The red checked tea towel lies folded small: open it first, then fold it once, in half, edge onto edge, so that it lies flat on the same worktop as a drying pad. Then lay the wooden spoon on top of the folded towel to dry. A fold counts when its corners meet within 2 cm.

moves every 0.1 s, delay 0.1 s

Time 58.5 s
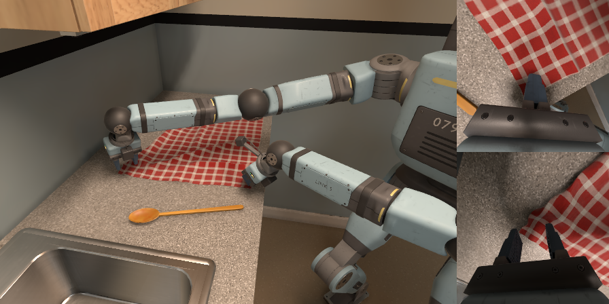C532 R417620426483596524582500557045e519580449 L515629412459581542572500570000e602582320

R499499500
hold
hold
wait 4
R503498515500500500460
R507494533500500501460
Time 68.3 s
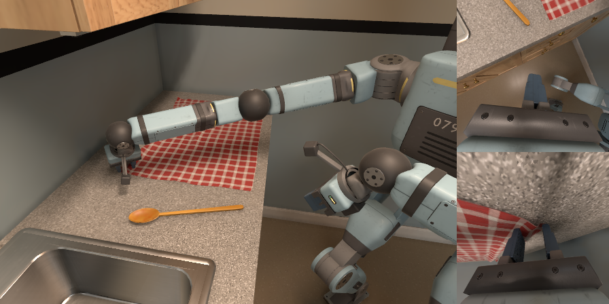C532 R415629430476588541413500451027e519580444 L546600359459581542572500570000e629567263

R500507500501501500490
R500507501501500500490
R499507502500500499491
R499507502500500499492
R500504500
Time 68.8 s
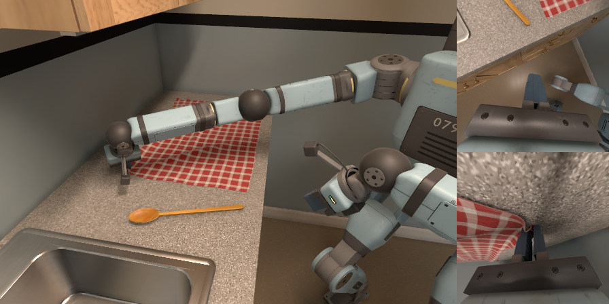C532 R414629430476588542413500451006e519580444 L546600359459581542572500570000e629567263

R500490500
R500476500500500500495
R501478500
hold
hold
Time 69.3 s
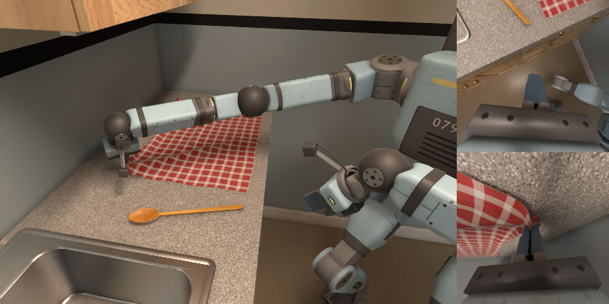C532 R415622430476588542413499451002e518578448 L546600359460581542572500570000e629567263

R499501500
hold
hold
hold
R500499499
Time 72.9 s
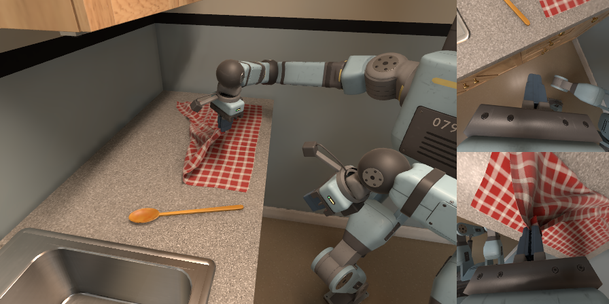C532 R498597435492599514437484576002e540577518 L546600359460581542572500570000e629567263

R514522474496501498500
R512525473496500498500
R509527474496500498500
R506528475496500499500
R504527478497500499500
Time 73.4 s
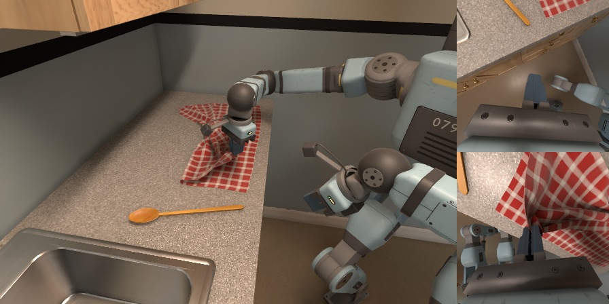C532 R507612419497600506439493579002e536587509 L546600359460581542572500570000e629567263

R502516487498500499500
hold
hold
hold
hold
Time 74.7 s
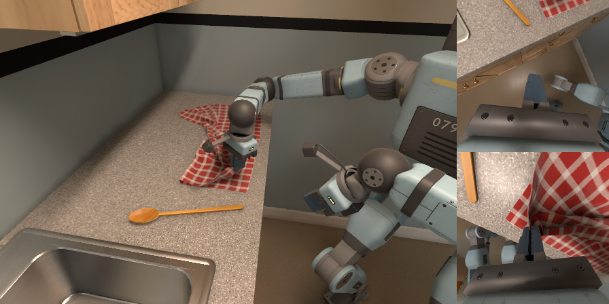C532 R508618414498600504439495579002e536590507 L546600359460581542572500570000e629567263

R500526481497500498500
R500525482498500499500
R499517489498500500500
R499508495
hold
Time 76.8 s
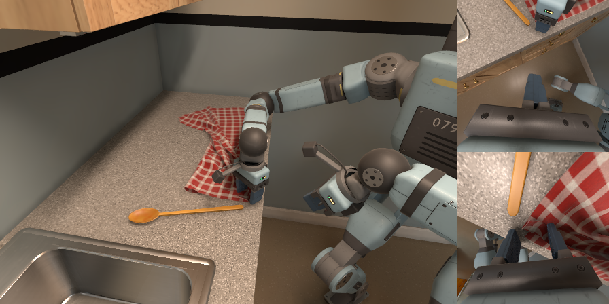C532 R518630394500600501439499579050e532601490 L546600359460581542572500570000e629567263

R503477498e494489499
R498470510e493473511
R492469526e499470525
R490473535
R493484525
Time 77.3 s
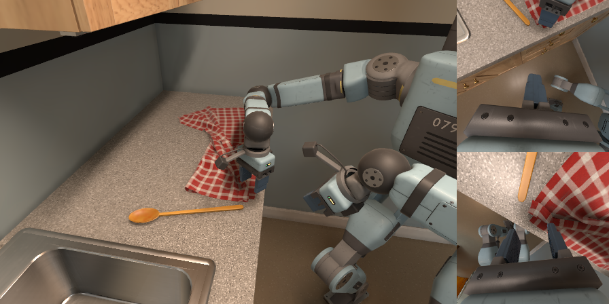C532 R516615399500600500439500579050e531590498 L546600359460581542572500570000e629567263

hold
hold
hold
R493493514500496500494
R485485529500491500500
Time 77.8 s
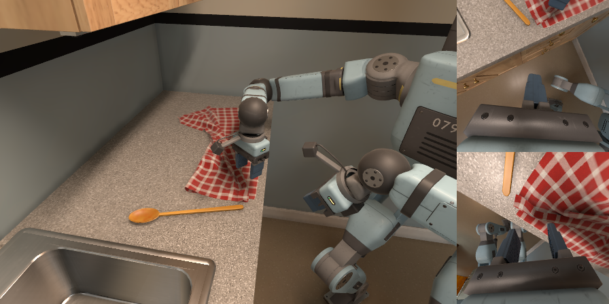C532 R515613404500600500438500578050e532588502 L546600359460581542572500570000e629567263

R479484543500488500500
R474487552500485500500 L500500500
R471490557500484500500
R471493558500484500500
R471496558500484500500
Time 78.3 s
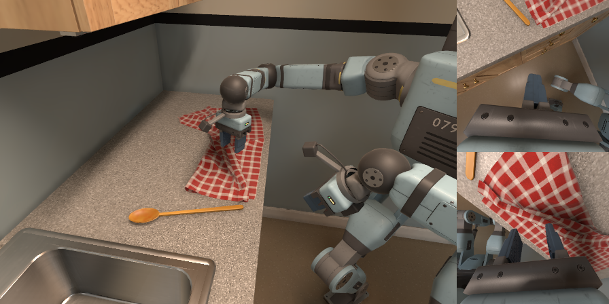C532 R500605430500600500420500560044e542575522 L546600359460581542572500570000e629567263

R470498558501484500500
R471499557501484500500
R471501557500484501500
R471502558500484501500
R470503558500484500500
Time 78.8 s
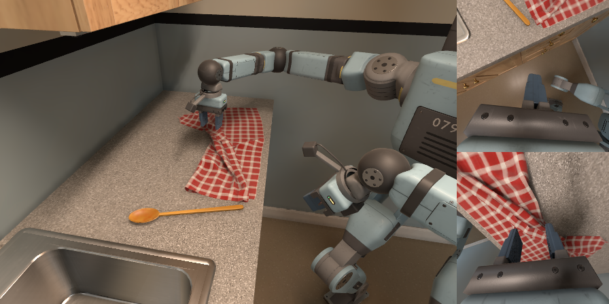C532 R484604459500600500406500535044e551566533 L546600359460581542572500570000e629567263

R470505557501484500500
R471507557501484500500
R471508558500484500500
R471509557500484500500
R471512556501484501500
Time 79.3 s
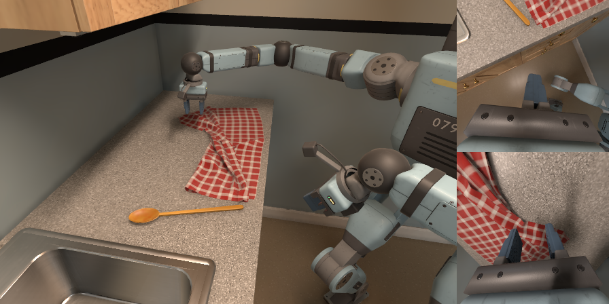C532 R466607491500600499400501505044e555562536 L546600359460581542572500570000e629567263

R472514554501484501500
R477514543500487500500
R484512529500491500500e489508491
R491507514501495501500e494503495
Re499500499
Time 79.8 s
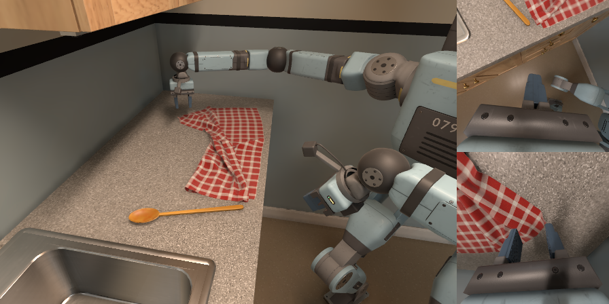C532 R451614517500600499402500479044e550567532 L546600359460581542572500570000e629567263

R500501499 Le499497501
R500500499
hold
hold
hold
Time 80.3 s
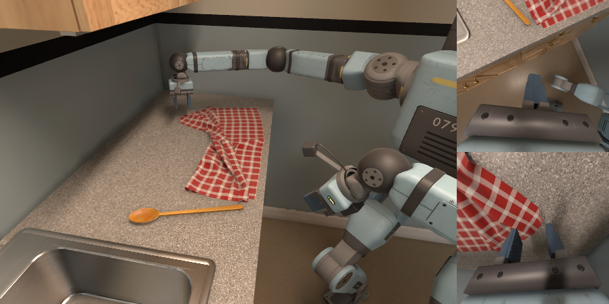C532 R451614517500600500402500478044e550567532 L546600359460581542572500570000e629567263

hold
R500500499
hold
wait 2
R514501506500501500540 L495503512
R530501513500503500540 L489506526
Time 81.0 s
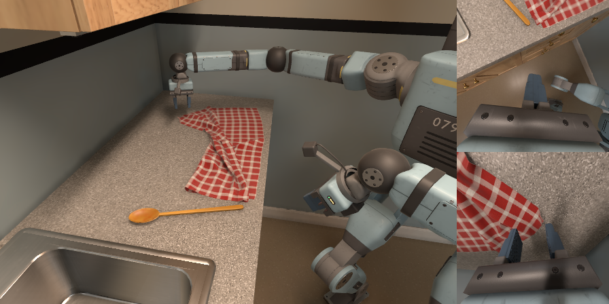C532 R453615518500600500402500478044e553565534 L544601361460581542572499570000e627567265

R543502520500504500540 L486508538
R551503523500505500537 L483510544e473502537
R554504523499505500500 L481512546499500500500e473502541
R555506523499505499500 L481513546e475504543
R555509524499506499500 L481515546e478507544
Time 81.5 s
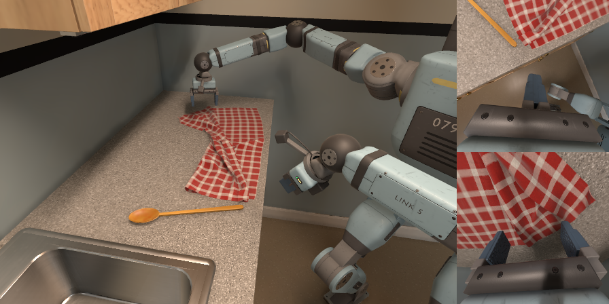C532 R477616529499600500401499486092e570545545 L535606381460582541572500570000e615568280

R555511524500506500500 L481516546e480507546
R554514523500505500500 L481518545e483507546
R550518522499504499500 L482520544500500500500
R536522516 L483525542
R521522509 L484529538
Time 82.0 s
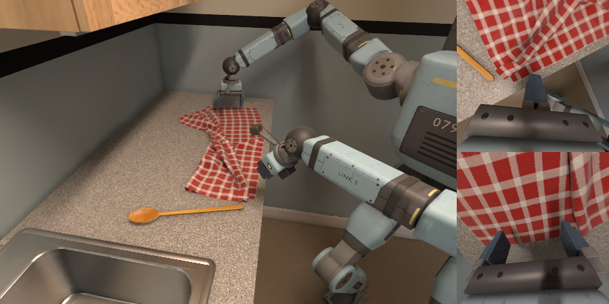C532 R505624543500600500400500495092e589526549 L524616406461582541572500570000e604573305

R509517504 L488528525
R502511501 L494524512499500500500
R500507499 L498519504
R501505500501501500500 L500515501
R506504503500504500500 L500508500
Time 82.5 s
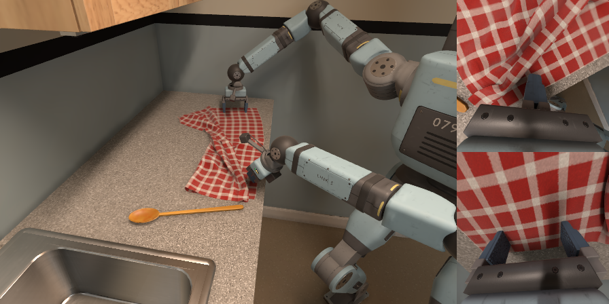C532 R509631545500600500400500496092e589527549 L519629416461582541572500569000e601582321

R511504507500507500500
R515504510500509500500
R517504512500510500500
R517504511500510500500
R514504509500508500500
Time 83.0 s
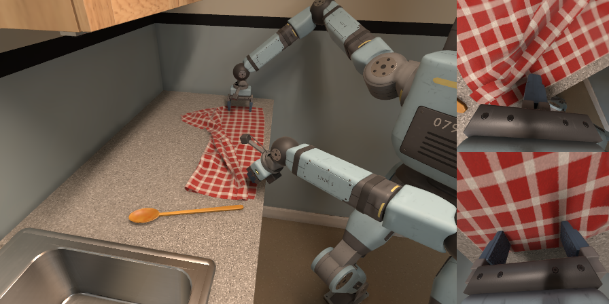C532 R515632549500600501401500510092e593524549 L519629416460582541572500569000e601582321

R508504506
R502504503500502500500
hold
hold
hold
R500494501 L499497500e499494499
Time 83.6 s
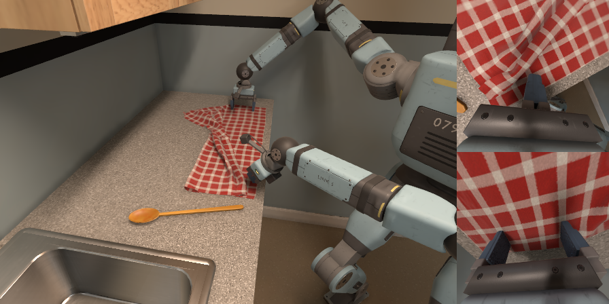C532 R518632551500600500401500516092e595522549 L519629416460582541572500569000e601582321

R499485498500500500490 L500488498e498489496
R497482485500500500460 L504478490e500487485
R496483470500501500460 L510473479e502486473
R493485455500502500460 L515474467e506486460
R491487446500502500460 L519478458e510489452
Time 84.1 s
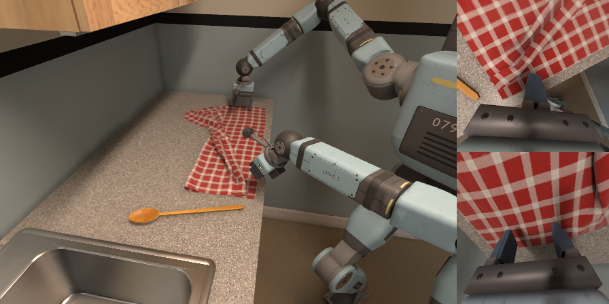C532 R517624542500600500402500517052e596517548 L522619409461583540572500569000e603575309

R490488441500502500460 L521482454e514490449
R491490440499502500474 L523485452e518490448
R491492440499502500500e483508499 L523486451e521491450
R490494440500502500500e480513500 L523487451e524493452
R490495440500502500500 L523489452e526495454
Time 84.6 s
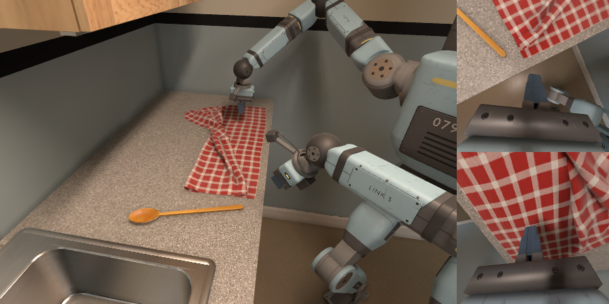C532 R513618509500600500402500521000e588519546 L536610384460582540572500570000e614570282

R490496440499503500500 L522490453e528494456
R491497440499503500500 L518492461
R491497440500502500500 L513495473
R490498440500502500500 L506498486
R490500440499502500500
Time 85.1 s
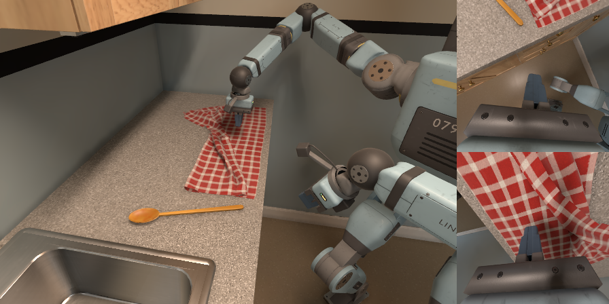C532 R510616475500600501403500526000e570537544 L547605364460582541572500570000e626568266

R489501440499502500500 L500500500
R489501440500502500500
R490502440500502500500e458581465
R491503440499502500500
R491505439499502500500
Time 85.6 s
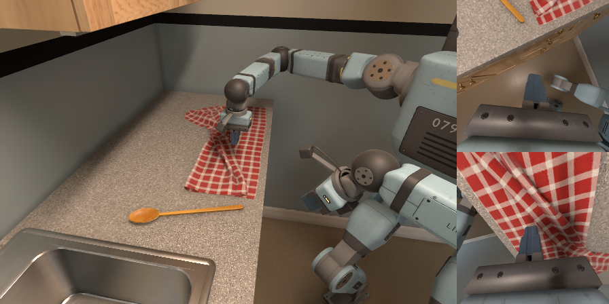C532 R506616444501600500404501530000e552571533 L547605364461583540572500569000e626568266

R491508439500502500500
R490513441
R491518446
R495523463
R498525481
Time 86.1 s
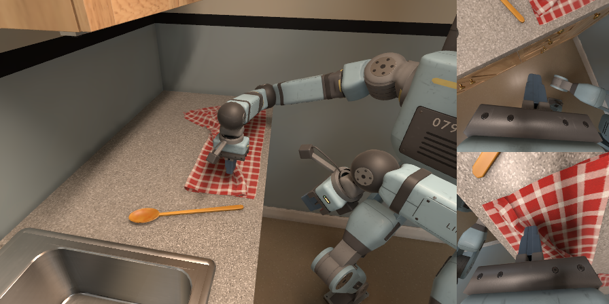C532 R502622411501600500405501532000e536598502 L547605364461583540572500569000e626568266

R499522494
R500517499499500500519
R503509499
R506502498500500500538
R509501498
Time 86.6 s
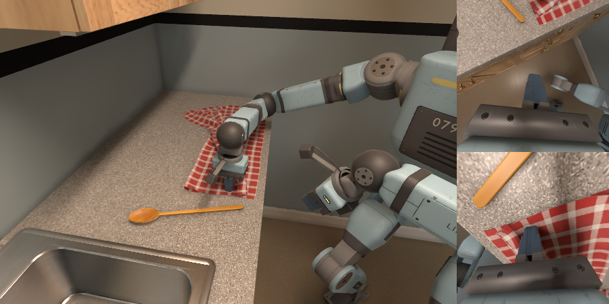C532 R503631405501600499405501532019e537603498 L547605364461583540572500569000e626568266

R510501498500500500527
R510501497
R509501496500500500519
R510501496
R510501498
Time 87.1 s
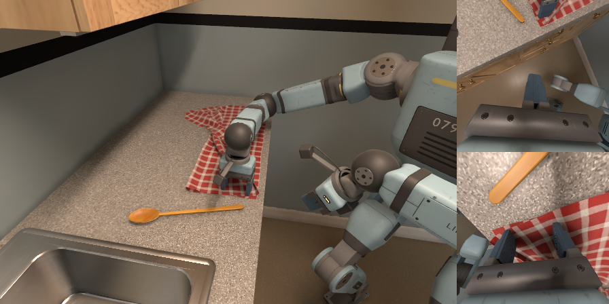C532 R508631404501600499405501532075e537604498 L547605364461583540572500569000e626568266

R507501498
R503500498
R501493499
R500483501
R498474506e494484504
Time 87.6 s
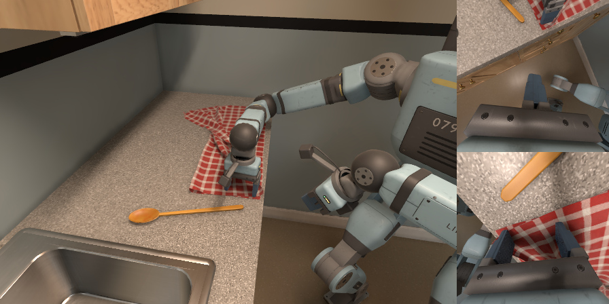C532 R511629403501600499405501532075e536603498 L547605364461583540572500569000e626568266

R496471511e493473511
R497481509e496479509
R499494503
hold
hold
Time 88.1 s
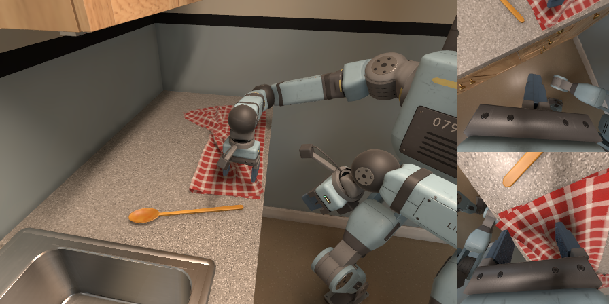C532 R509620406501600499405501532075e535596501 L547605364461583540572500569000e626568266

hold
hold
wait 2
R494492514500499500469
R488484531500497500500
R483482546500495500500
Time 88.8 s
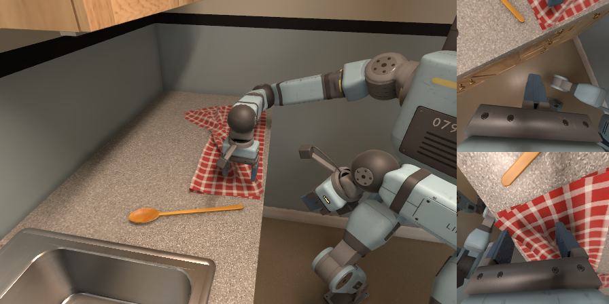C532 R507617410501600499405501531071e536592506 L547605364461583541572500569000e626568266

R479484556500495500500
R477487560500495500500
R476490561501494500500
R476493562501494500500
R476494562500495500500
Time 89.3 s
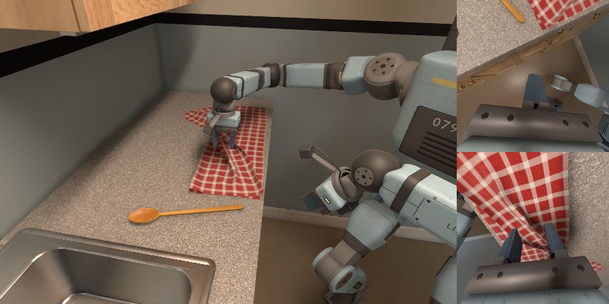C532 R495610438501600500402501522044e545578524 L547605364461583541572500569000e626568266

R476495562500495501500
R476497562500495501500
R476499562500494500500
R476499562501494500500
R476501562501495501500
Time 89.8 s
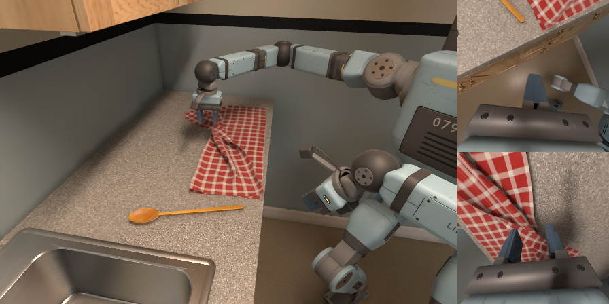C532 R479608476501600499400501510044e558559538 L547605364461583541572500569000e626568266

R476503562500495501500
R476504562500495500500
R476505561501494500500
R476508561501494500500
R477511559501495500500
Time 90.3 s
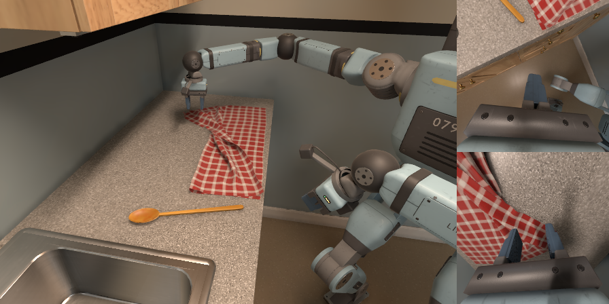C532 R464610510500600500400500499044e559557539 L547605364461583540572500569000e626568266

R482512547501496500500
R487511532500497501500
R493506516
R498502503501500500500
hold
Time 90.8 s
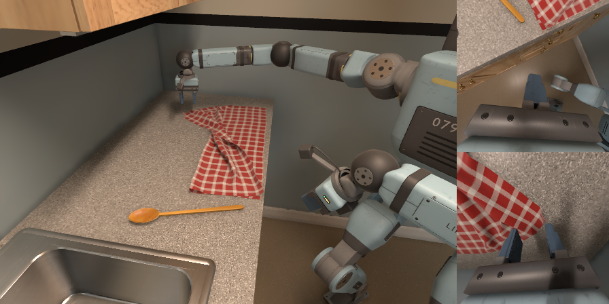C532 R456614529500600499400500494044e556563536 L547605364461583540572500569000e626568266

hold
R514501503500501500540
R530501507500503500540
R545500509500505500540e535446518
R554501510500506500540e540443515 L500500502
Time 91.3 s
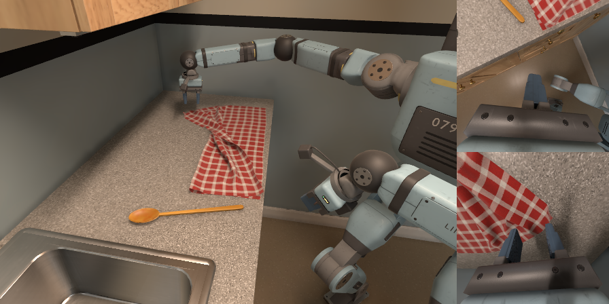C532 R464615531500600501400500497059e565547542 L547605364461583540572500569000e626568266

R557504513499506500522e540445510 L492503513
R557506513499506499500 L483505527
R556507513499506499500 L475508540
R556508513500506499500 L470511548e470503547
R557509512500506499500 L469514551499499500500
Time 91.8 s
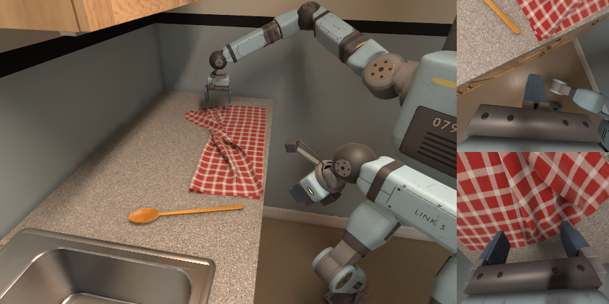C532 R492617539499600500400499507092e582526546 L539607374461583541572500569000e618569276

R556511512499506500500 L469517550
R555515512499505500500 L471524548500500500500
R551518511500504499500 L474529543500500500500e484514553
R538520508 L482530530
R521520505 L491528515
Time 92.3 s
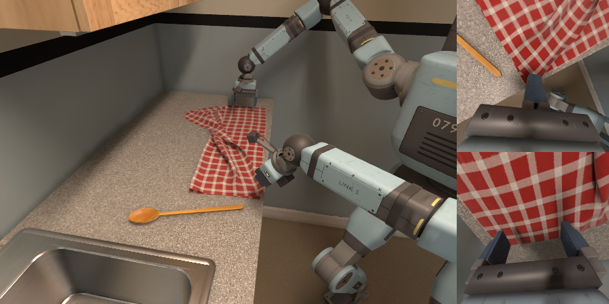C532 R524625547499600500402499518092e600513547 L521620402462584540572500570000e603576309

R509518501 L496522504
R503515500 L498515500
R500508500 L498508497
L496503494
R500505501 L494502491
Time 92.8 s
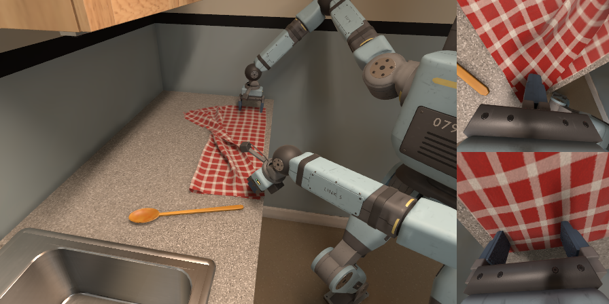C532 R528631548500600500402500518092e599515547 L519628404461583540572500570000e603581311

L494502491
L496502494
hold
hold
hold
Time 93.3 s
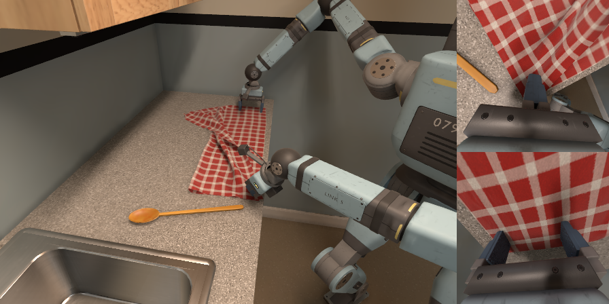C532 R528631548500600500402500518092e599515547 L518628400461583540572500570000e604581310

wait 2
R500495500 L499504500
R498485500500500500490 L499505500
R490477498500499500460
R479474495500497500460 L499505499
R464474491500496500460e488501498 L499505499499500499500
